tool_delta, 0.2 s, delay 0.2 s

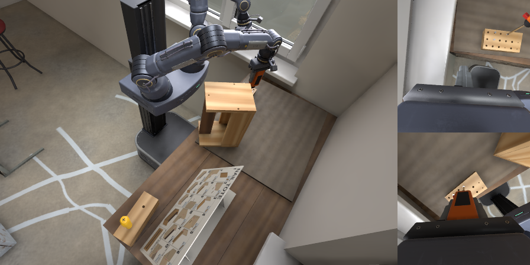R 364 767 831, 0 100 0, -92 0 -38, 42. L 334 757 1080, 28 94 -19, -54 -1 -84, 0. Base. Camera 970, 8 84 53, 100 -9 0

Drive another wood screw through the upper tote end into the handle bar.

R500501499500500500490 L500500500 B500500500
